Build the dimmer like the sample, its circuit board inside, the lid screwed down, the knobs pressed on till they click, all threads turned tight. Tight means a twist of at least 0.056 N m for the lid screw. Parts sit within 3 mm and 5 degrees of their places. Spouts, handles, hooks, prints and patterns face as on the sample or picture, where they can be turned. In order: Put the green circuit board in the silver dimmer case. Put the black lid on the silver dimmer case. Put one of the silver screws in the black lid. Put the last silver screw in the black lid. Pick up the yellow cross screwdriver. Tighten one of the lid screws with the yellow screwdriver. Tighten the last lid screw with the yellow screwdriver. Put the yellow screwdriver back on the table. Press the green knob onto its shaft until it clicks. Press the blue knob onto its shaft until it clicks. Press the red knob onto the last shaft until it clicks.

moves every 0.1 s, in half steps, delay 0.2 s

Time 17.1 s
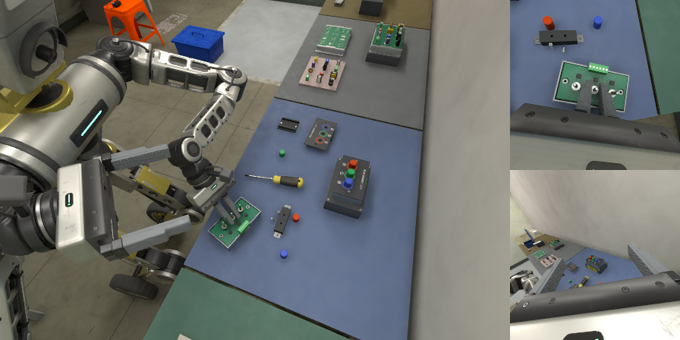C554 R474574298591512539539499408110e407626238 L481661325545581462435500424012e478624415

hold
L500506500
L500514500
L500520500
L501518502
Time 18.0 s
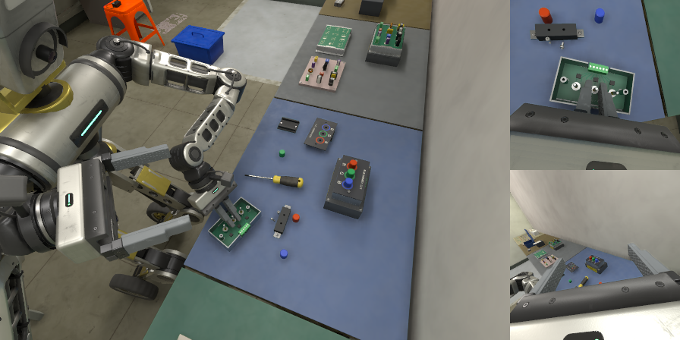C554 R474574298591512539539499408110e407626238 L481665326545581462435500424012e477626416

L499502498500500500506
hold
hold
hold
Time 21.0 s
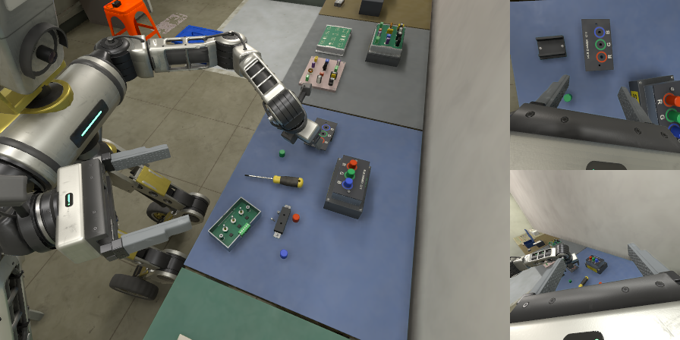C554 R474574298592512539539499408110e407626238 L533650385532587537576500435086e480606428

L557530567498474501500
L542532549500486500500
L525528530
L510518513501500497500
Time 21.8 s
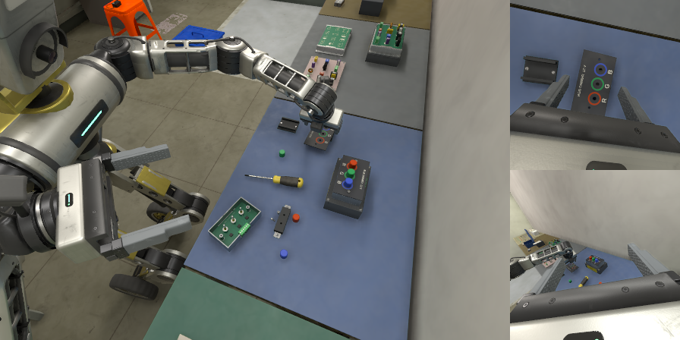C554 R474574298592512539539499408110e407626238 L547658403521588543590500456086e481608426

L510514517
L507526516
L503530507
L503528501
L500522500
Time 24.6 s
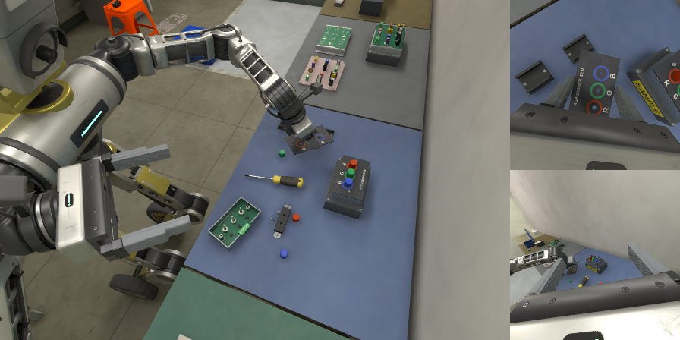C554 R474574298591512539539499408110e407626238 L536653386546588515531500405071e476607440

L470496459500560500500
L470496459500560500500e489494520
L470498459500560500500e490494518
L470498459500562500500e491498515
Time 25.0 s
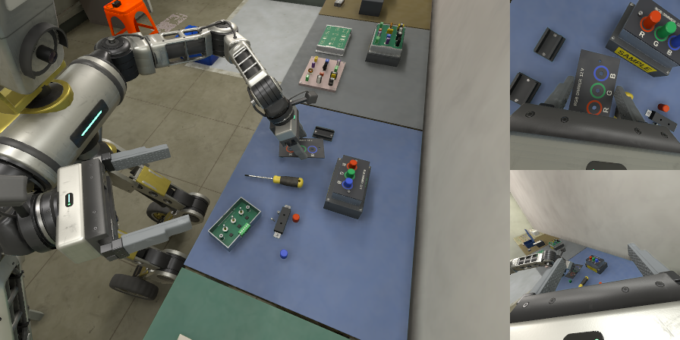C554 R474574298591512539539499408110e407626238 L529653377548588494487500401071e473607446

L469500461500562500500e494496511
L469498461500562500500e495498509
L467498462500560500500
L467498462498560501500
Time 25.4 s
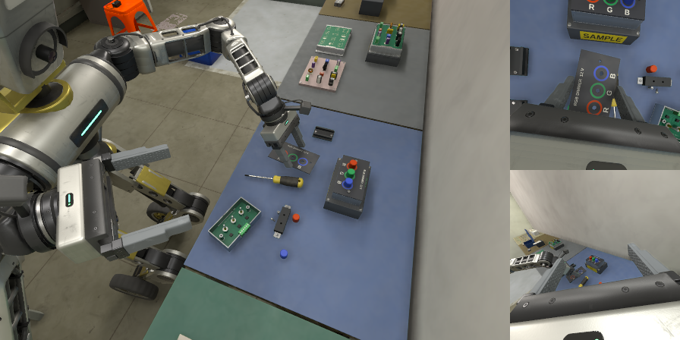C554 R474574298591512539539499408110e407626238 L523653368540588473445500417071e472606449

L466500463500562500500
L466498463500562500500
L464498464500562500500
L463498462500562500500
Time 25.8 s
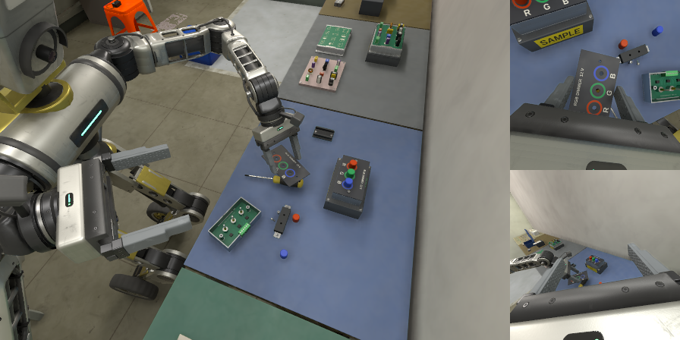C554 R474574298591512539539499408110e407626238 L515652360524588458414500449071e472607449

L461500463500560500500
L460500461500560500500
L461500463500560500500
L458500462500560500500
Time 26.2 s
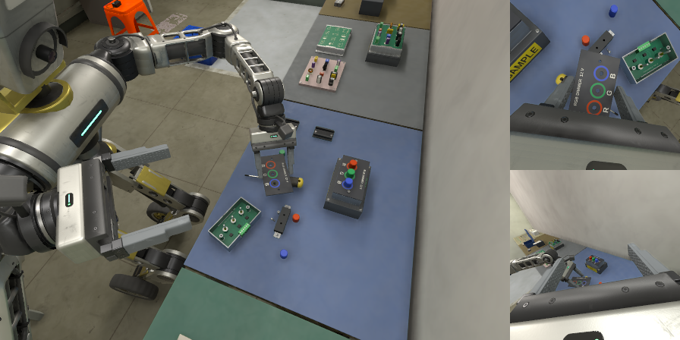C554 R474574298591512539539499408110e407626238 L508652353504588452400499491071e474608445

L455500459500558500500
L453500455500558500500
L450502453500556500500
L447506447500548500500
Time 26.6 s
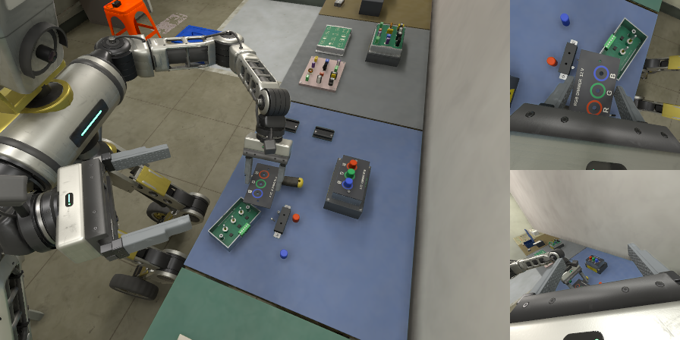C554 R474574298592512538539499408110e407626238 L498652344483588455406499534071e477610436

L447510447500540500500
L458514455500524500500
L473516470
L487510486
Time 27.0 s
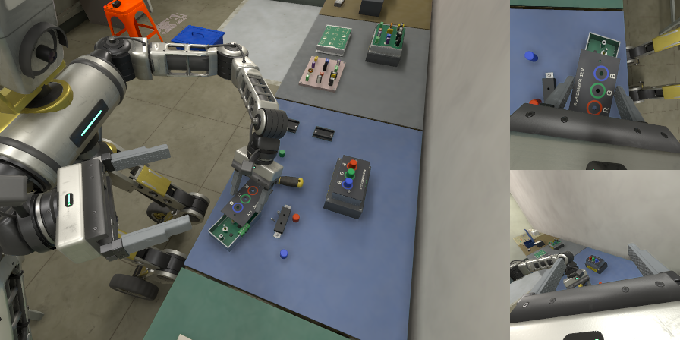C554 R474574298592512538539499408110e407626238 L487654333469587463423499563071e481611423

hold
L500500500500500500500
hold
L499500498
L491500489
L481500478499502498500
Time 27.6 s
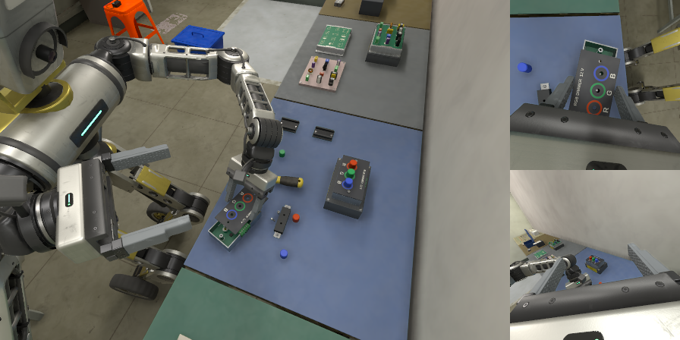C554 R474574298592512539539499408110e407626238 L485656330468588463423499564071e481612419

L477500473
L479500472e503492479
L488508483
L495516494
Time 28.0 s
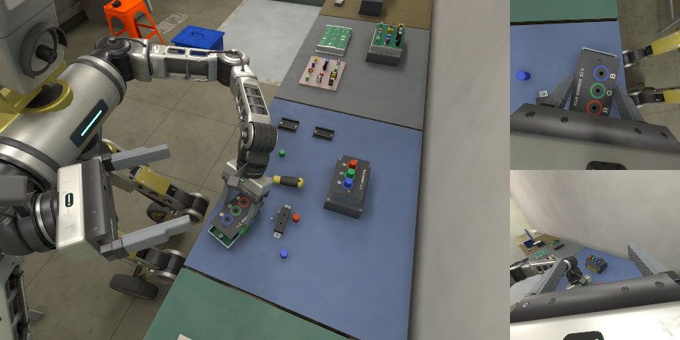C554 R474574298591512539539499408110e407626238 L482656327469588463424500565071e481612417

L500520500
L500520500
hold
L500504500
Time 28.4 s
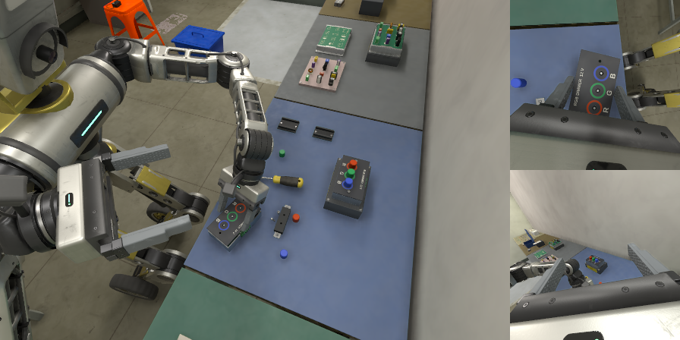C554 R474574298591512539539499408110e407626238 L480659324469588463424500565071e481613415

L500500500
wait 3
L501500502500498500500
L501502502
L498504501
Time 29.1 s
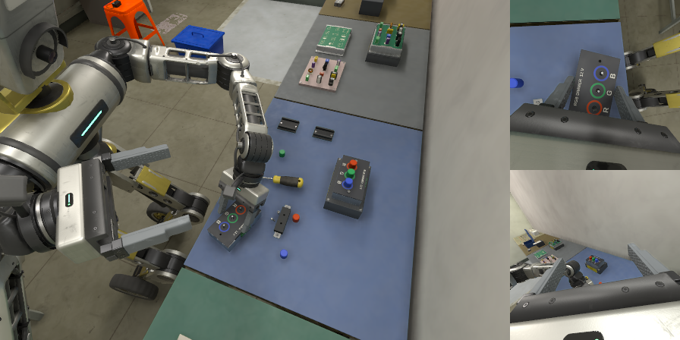C554 R474574298591512539539499408110e407626238 L480660324469588463424500565071e481614415

L498504501
L500504500
L500504500
L500504500
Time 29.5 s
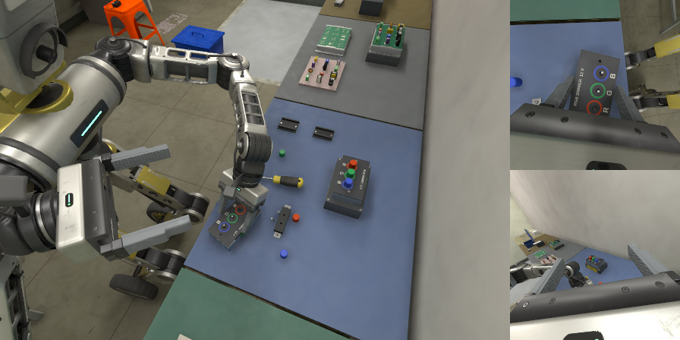C554 R474574298591512539539499408110e407626238 L480661324469588463423500564071e481614415

hold
L500502500
hold
hold
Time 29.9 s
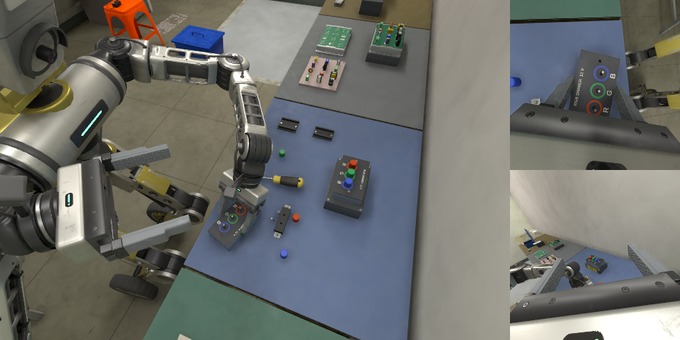C554 R474574298592512539539499408110e407626238 L480662324469588463423500564071e481614415

L500502500500500500510
L500502500500500500509
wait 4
L500486500
L500472500500500500496
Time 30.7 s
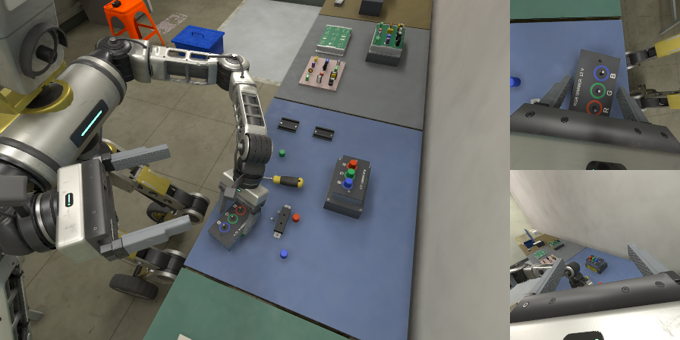C554 R474574298591512539539499408110e407626238 L480662325469588463423500564080e481615415

L502464499500492500500
L504464500499482503486
L514472502495466504500
L527482507493452503475
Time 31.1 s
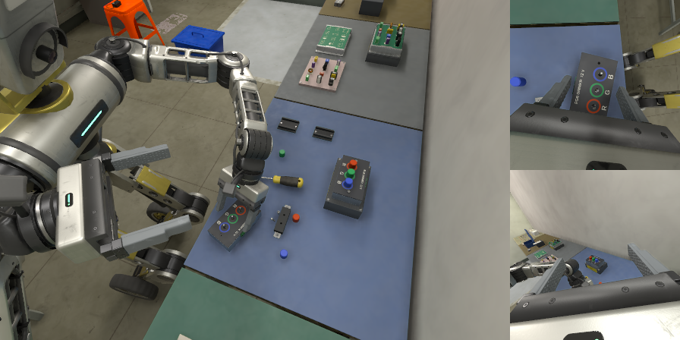C554 R474574298592512539539499408110e407626238 L480657324470588463422500563080e481612416

L533490509493442503500
L533494509493438503489
L532498507492436501500
L530500508491436500489
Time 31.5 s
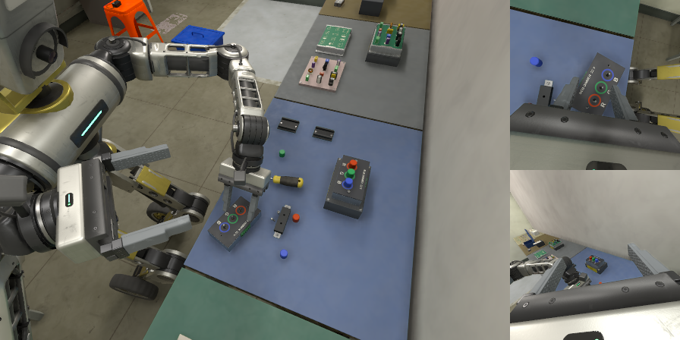C554 R474574298591512539539499408110e407626238 L485653326482585451406500535055e481611423

L531498510491436500500
L531500510491436500489
L532500512490436498500
L532502512489436496494
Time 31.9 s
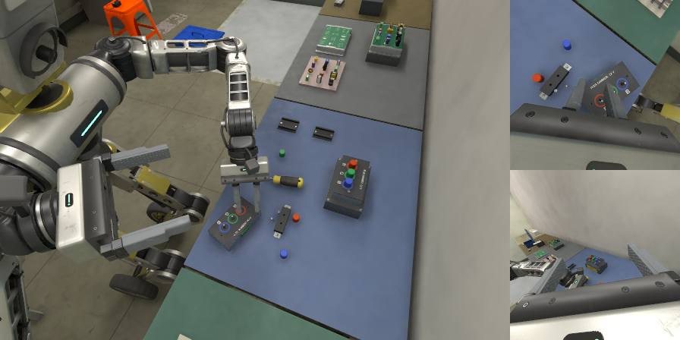C554 R474574298591512539539499408110e407626238 L491652327506582443401500489033e479611431

L532504512491436495500
L533506514494436496500
L533506514493436494500
L533512516492436493500
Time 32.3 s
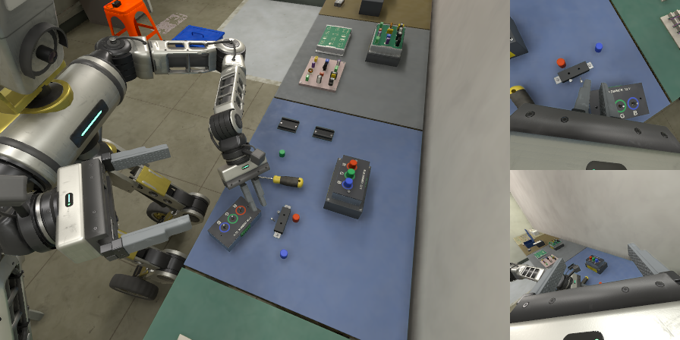C554 R474574298591512539539499408110e407626238 L498653330534578447416500446016e478613431

L533520514495440494500
L534526513498448495500
L527530507498466496500e500516471
L521532502
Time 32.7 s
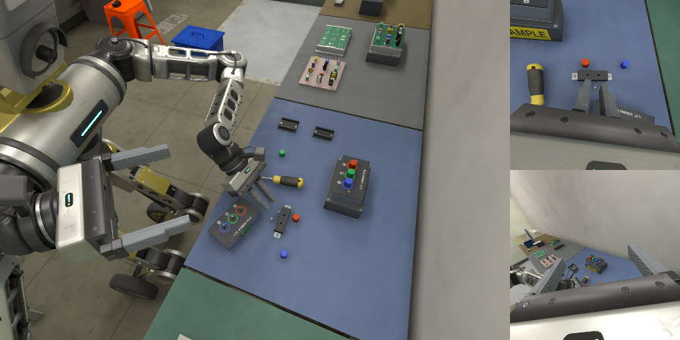C554 R474574298592512539539499408110e407626238 L505655333558573465449500414016e479619424

L511522500
hold
hold
hold
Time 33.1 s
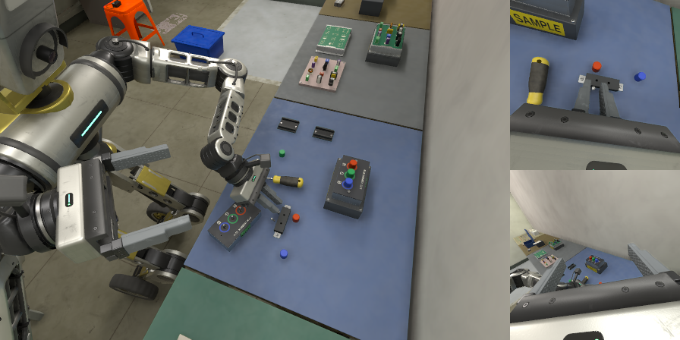C554 R474574298591512539539499408110e407626238 L510661334564572474462500407016e478622421

L507512497
L513524494
L510528493
L504520498
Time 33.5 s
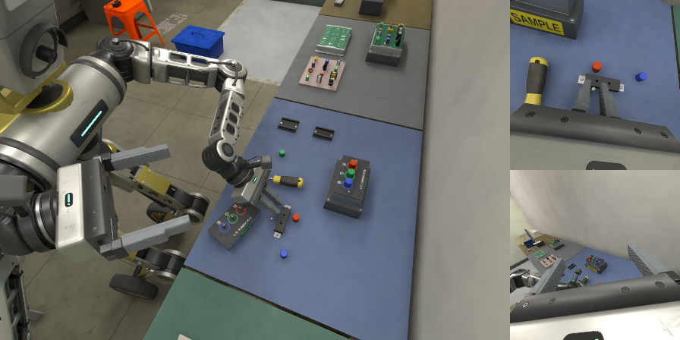C554 R474574298592512539539499408110e407626238 L511663333564572474462500408016e478622420

L500512500
hold
hold
L500502500500500500484
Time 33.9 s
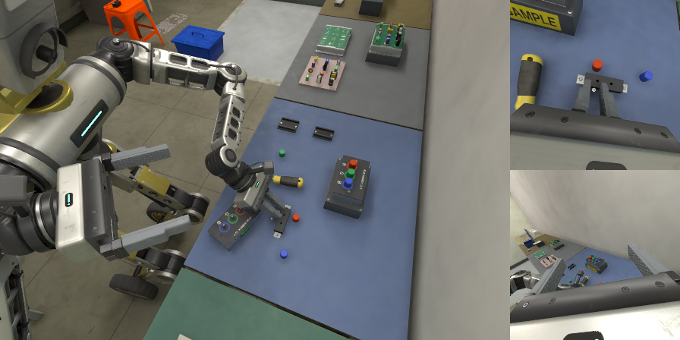C554 R474574298592512539539499408110e407626238 L511666333564572473462500408016e478624420

hold
L500502500500500500500
hold
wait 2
L499488498
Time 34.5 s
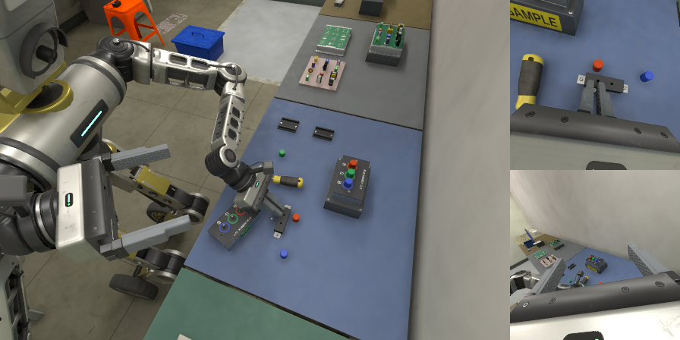C554 R474574298591512539539499408110e407626238 L511666333564572474462500407006e477624420

L499474498
L499460498500504500500
L496458500500510500500
L480460500500526500500
L461470500500542500500
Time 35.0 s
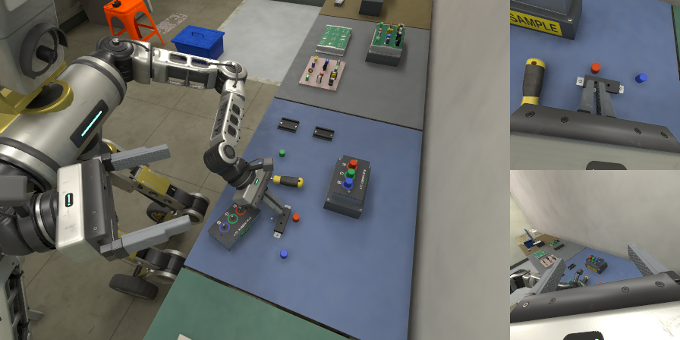C554 R474574298591512539539499408110e407626238 L511662333564572473461500408006e478622420

L450480501500554500500e494472560
L445488501500558500500
L440492503500554500500
L437498507500546500500
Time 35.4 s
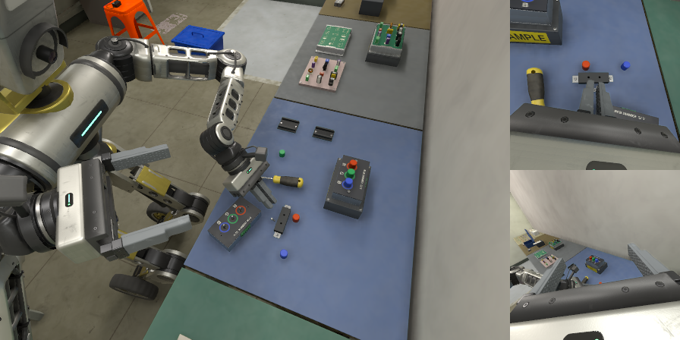C554 R474574298591512539539499408110e407626238 L504655333554572457438500422006e478617429

L451508507500530500500
L467518504
L484516503
hold
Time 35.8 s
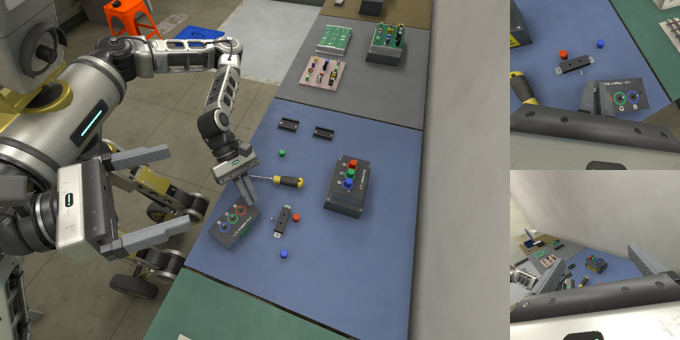C554 R474574298591512539539499408110e407626238 L492655334538572442416501446006e475615438

hold
L502500499
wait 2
L500504500
L500506500
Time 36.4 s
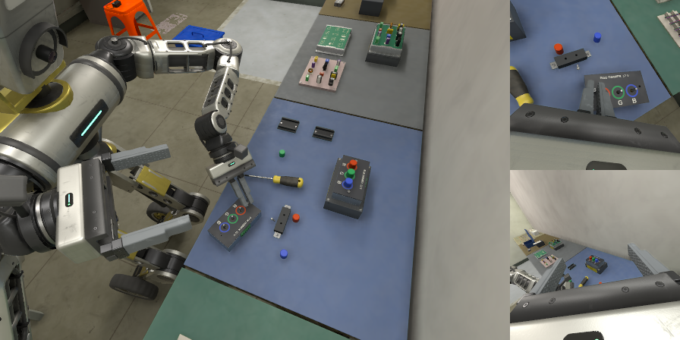C554 R474574298591512539539499408110e407626238 L490657334537572441415500447006e475617439

L500508500
hold
L499506498
L499508498
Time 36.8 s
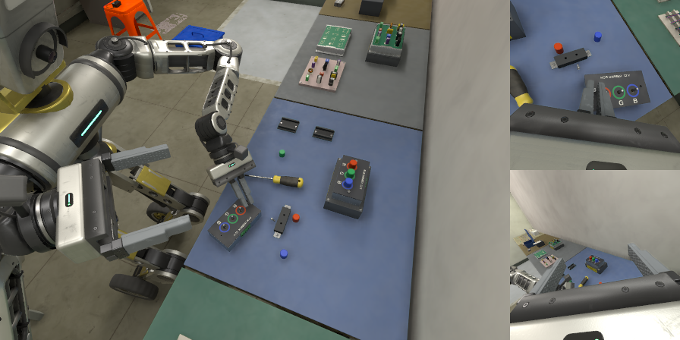C554 R474574298591512539539499408110e407626238 L490658334537572441415500447006e475617439

L500510500
L500510500
hold
hold
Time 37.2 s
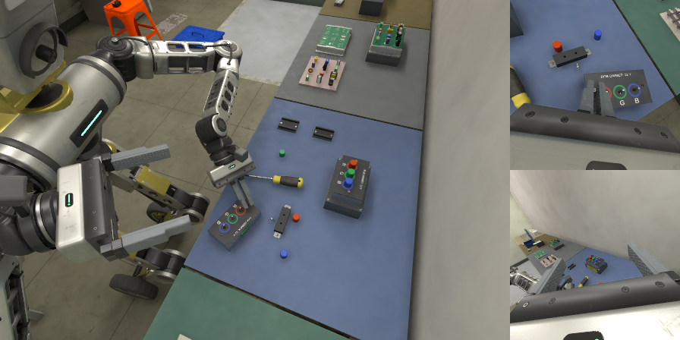C554 R474574298591512539539499408110e407626238 L490659334537572441415500447006e474618439

L500500500
hold
L500500500498500501510
L500500500498500501508
hold
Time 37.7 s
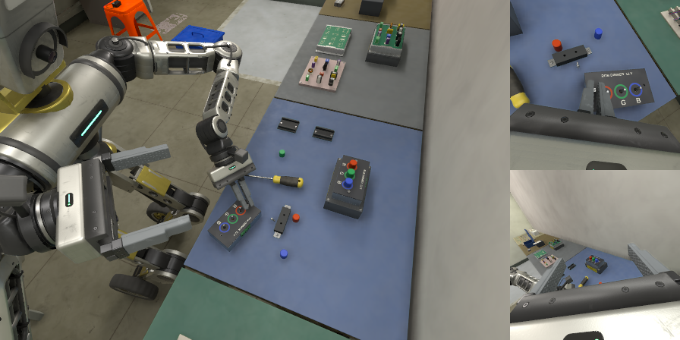C554 R474574298591512539539499408110e407626238 L490660334537572441415500447006e474619439

hold
hold
hold
R509512505499496503500 L500482500
R519526509498492505491 L501464506
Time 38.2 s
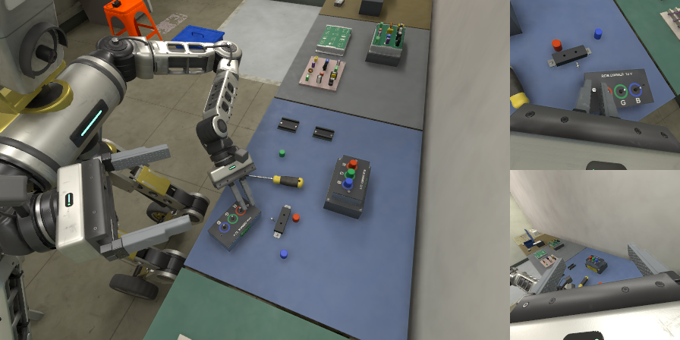C554 R474574298591512539539499408110e407626238 L490660334537572441415500447014e474619439

R535542515496484511500 L508452536499498498500e492464536
R547556521491474515491 L517452571497494497500e473460572
R536568532487464519500 L526464600495492498500e448466603
R520574539484460523489 L529482617494492496500e425472611
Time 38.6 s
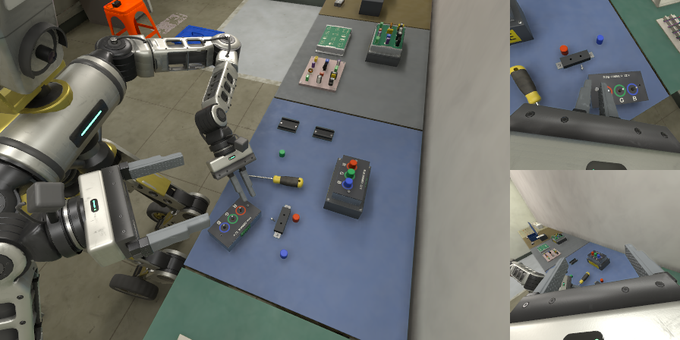C554 R479580300587518546547500412092e408628239 L491652339538571441416500446014e474615442

R511572539482458524500 L530490618496492495500
R511568534478456523490 L528496610497494497500
R513562529476456520500 L518496582497496499500
R514558526473454519489 L507498554
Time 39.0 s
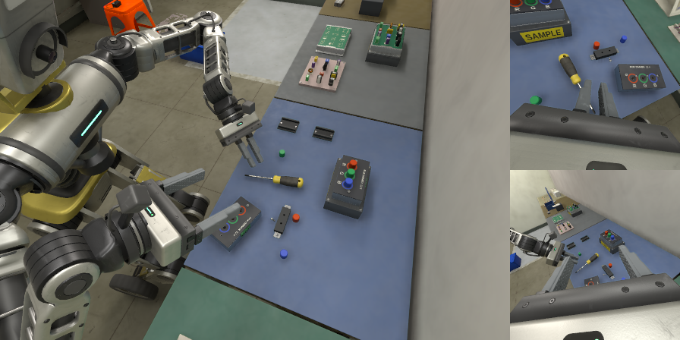C554 R484595308566537566571500429071e411630242 L497648363544568441419500441014e460608464

R517556523473454517500 L500500524
R516554521470452516489 L500500509
R517554519468452512500
R516552517468452508489 L500500500
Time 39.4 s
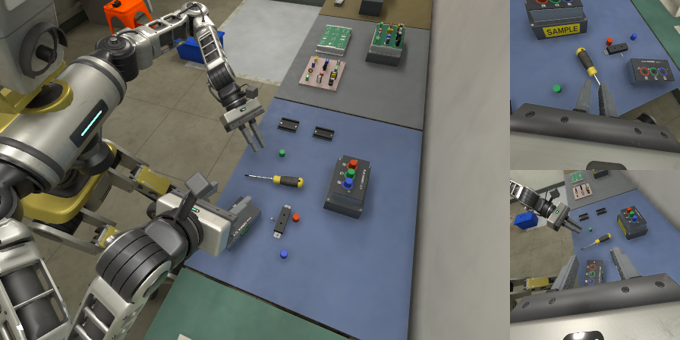C554 R487608313535558574591499458049e422627246 L499648373545567440420500440014e449605473

R516550517468454506500
R518550516467454504489e551456534
R520550515467452500500e542442525
R520550511465452496490e538438525
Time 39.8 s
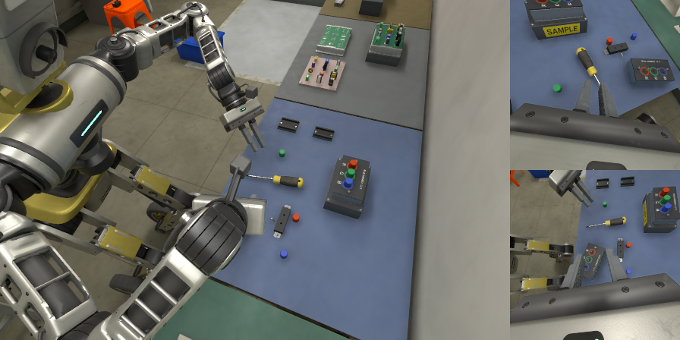C554 R490619317505576565600500492027e435622254 L499648373545567441420500440014e449605473

R523548512466454493500e536442532
R525550511468454493500e535450539
R525552513469454490500e534464546
R527554512471454485500e529474544
